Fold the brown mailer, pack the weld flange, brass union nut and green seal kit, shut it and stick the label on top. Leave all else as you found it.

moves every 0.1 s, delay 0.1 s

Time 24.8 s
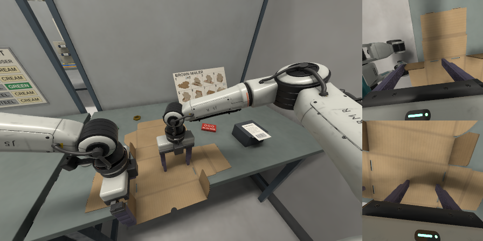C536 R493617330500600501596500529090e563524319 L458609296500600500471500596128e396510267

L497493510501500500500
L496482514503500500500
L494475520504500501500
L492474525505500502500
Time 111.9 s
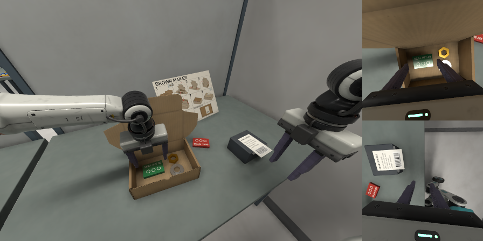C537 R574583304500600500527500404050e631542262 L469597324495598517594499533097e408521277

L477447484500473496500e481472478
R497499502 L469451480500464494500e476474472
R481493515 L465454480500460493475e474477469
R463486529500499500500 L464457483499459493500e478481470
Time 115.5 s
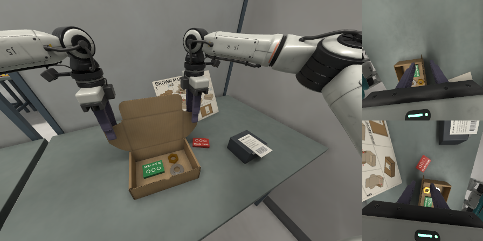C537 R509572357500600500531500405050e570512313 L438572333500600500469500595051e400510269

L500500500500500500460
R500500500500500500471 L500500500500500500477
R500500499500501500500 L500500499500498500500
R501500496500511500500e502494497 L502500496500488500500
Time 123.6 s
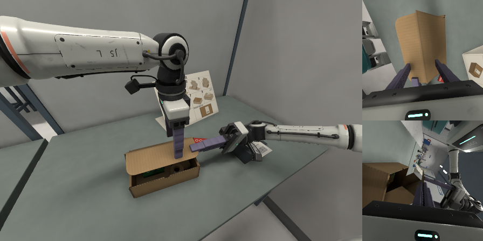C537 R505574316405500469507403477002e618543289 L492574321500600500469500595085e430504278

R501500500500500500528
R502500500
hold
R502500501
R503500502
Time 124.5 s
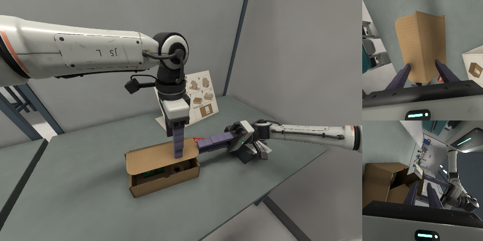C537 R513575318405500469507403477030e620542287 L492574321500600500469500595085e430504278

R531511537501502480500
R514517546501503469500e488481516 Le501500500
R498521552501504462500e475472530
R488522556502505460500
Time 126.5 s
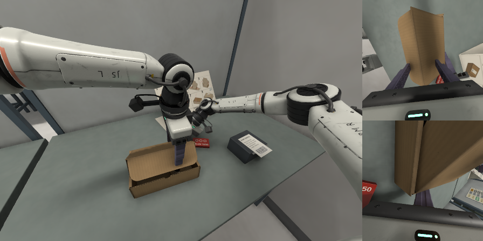C537 R482611351433571478433429478000e577535317 L492583321496599514469485594085e430504277

L497512508508500503500
L498513506
L499514502
L500514499
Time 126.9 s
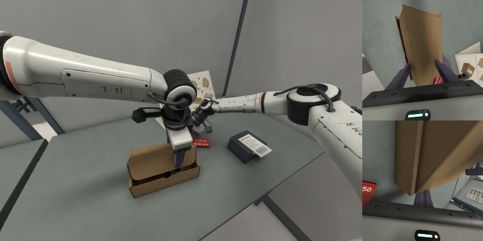C537 R482611351432571478433429478000e577535317 L491588324493597522470477592085e430503277

L501514498
L501513498
L501511497
L501507496495500498500
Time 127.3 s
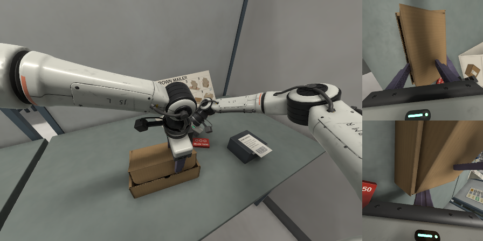C537 R482611351433571478433429478000e577535317 L492594322493597522470477592085e431505278

L502505495489500496500
L502507495484500495500
L502509495482500494500
L501509496483500494500
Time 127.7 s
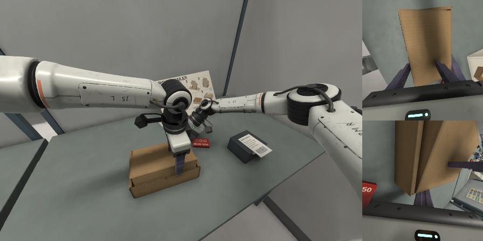C537 R482611351433571478433429478000e577535317 L492595321498600507469493595085e430510280

L500509498485500495500
L500508498489500497500
L500506499492500498500
L500505499495500498500
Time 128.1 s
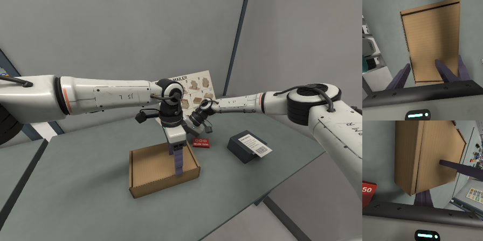C537 R482612351433571478433429478000e577535317 L492598320503599490469511594085e430518283

hold
hold
R505493506 L500500498
R512485512 L500493499
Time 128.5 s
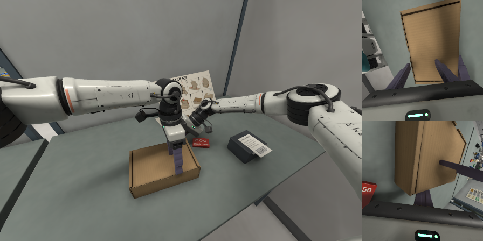C537 R483611351433571478433429478000e577535317 L492598320505599487469513594085e430519284

R521474517 L500481499e503490498
R528468517500500500536 L497472499499500499460
R537467515 L477476499503499495460
R544469511 L453485499506499490460
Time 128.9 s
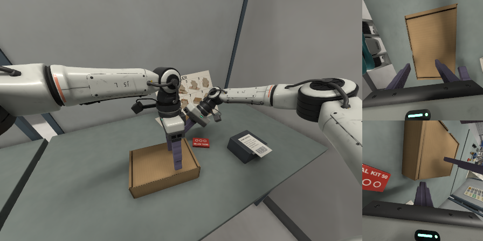C537 R493600358433570478433429478000e581531316 L491589320506599487470515594085e430516282

R548471506503497498500e525484487 L442489499508499487460
R551475501508493497500e526483485 L442490498509499486460
R552484493514487494500 L443490498509499487471
R552492485521481491500 L443491498508499488500
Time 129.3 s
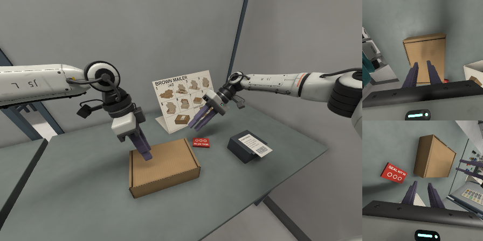C537 R515588359436574480433434468036e592525310 L466584320525597500470508595019e399514270

R550498479525477489500 L443491498508499488500e450515451
R549501477526475489500 L444491498508499488500
R548502477527474488500e541508463 L452492499507499489500
R548502477528474488500 L463494499505499492500
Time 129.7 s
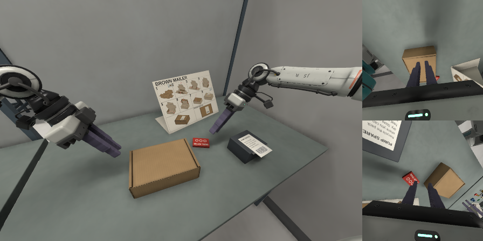C537 R536587350454589492443464426036e609521297 L442580319543590512469501595016e376522249

R548502477528475488500 L480496500
R547502477527475488500 L494499500500500499500
R548502477527474488500
R548502477527474488500
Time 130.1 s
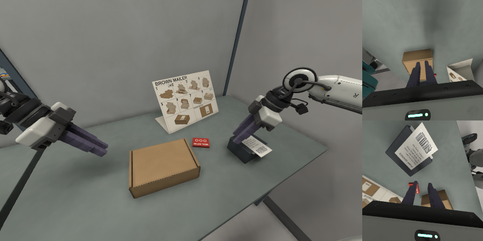C537 R554588341468594514468503405036e626532276 L435579319548586516469500595016e371526241

R547502477527475489500
R547503477527475489500
R547505478527476488500e485565421
R543508480525477488500e476552422
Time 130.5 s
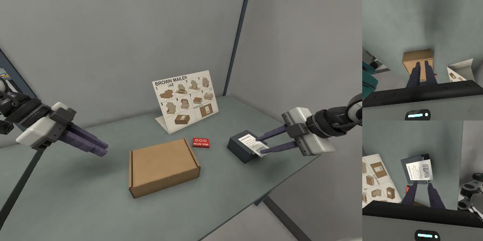C537 R575588331472587541508545411036e632558245 L435579319548587515469500595016e371526241

R528516488517484491500e480525442
R513523498509492495500e488507469
R504518502503497498500
R502509501501499499500
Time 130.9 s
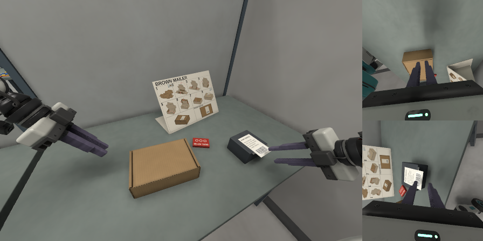C537 R587596326471577557534564432036e623572220 L435579319548587515469500595016e371526241

hold
hold
hold
R499500502505501503500e495501489
R497501504510501506500e490502476
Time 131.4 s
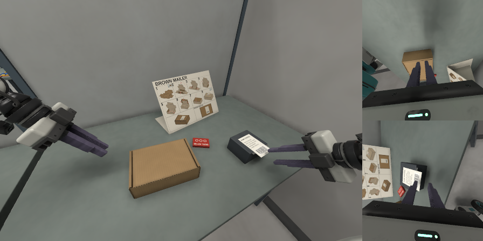C537 R588597326471577557535564432036e623573219 L435579319548587515469500595016e371526241

R496502506513501507500e487503473
R495502508514500507500e487502477
R495503511510500505500e496497488
R495503512506500503500e504491499
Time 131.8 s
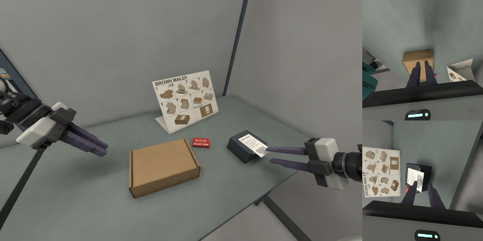C537 R586598329465562570528578444036e618574209 L435579319548587515469500595016e371526241

R494503511e509489505
R495501508501500500464e508490507
R498500505e507491505
R499499502e506489502
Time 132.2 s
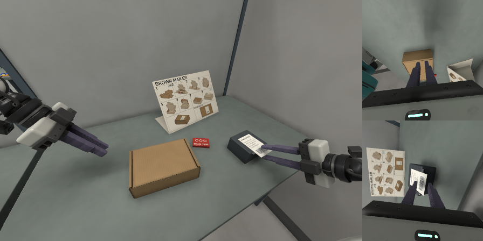C537 R584599333463557573526582449036e620570210 L435579319548587515469500595016e371526241

R500498501e505490501
R499498501e504491501
R501506498497500500500e503494500
hold
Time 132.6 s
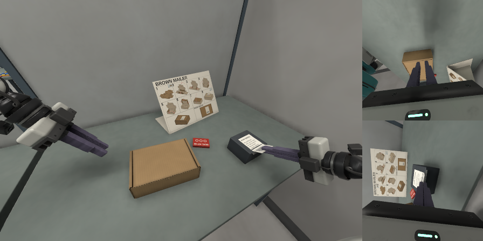C537 R584597335463555575526583451000e622566211 L435579319548587515469500595016e371526241

hold
hold
R501502498
R501498498e506487503
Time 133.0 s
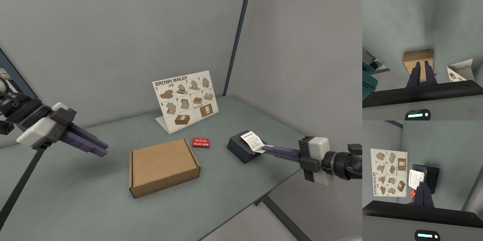C537 R583596335463555575525583451000e623565211 L435579319548587515469500595016e371526241

R501488498496500499500e510478505
R500477499496500498500e509483509
R500469498495500497500e508487514
R502464496493500496500e510488515
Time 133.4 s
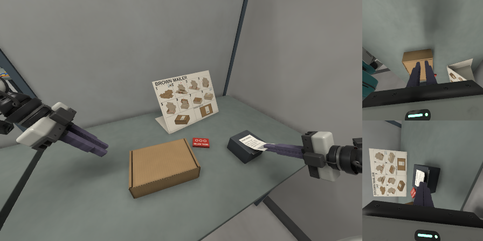C537 R584591334464559572527580447000e625559213 L435579319548587515469500595016e371526241

R504461491491500496500e510486519
R506462487490500495500e509486521
R505475491493500496500
hold
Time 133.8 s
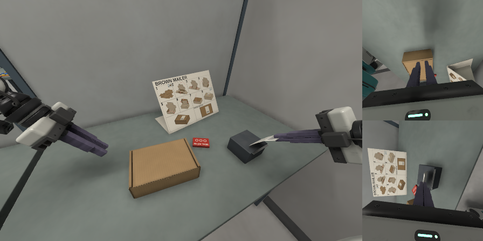C537 R585575330468570564532571437000e630553220 L435579319548587515469500595016e371526241

R500500500
hold
B501500500
B508500500
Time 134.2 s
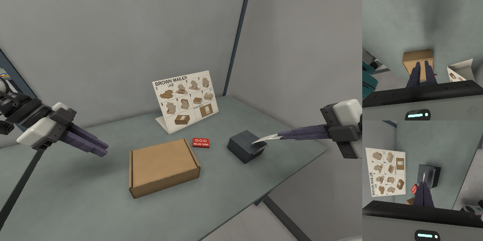C537 R586573330469572562532569436000e630552222 L435579319548587515469500595016e371526241

B518500500
B523500500
L500501502500500500500 B516500500
hold
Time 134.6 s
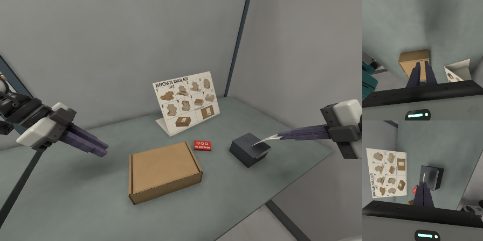C537 R586573329469572562532569436000e630552222 L435579319547587515469500595016e371526241

hold
hold
hold
hold
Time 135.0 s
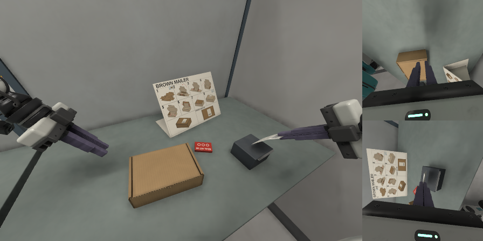C537 R586573330469572562532569436000e630552222 L435579319547587516469500595016e371526241

L500500499
hold
hold
R498500501
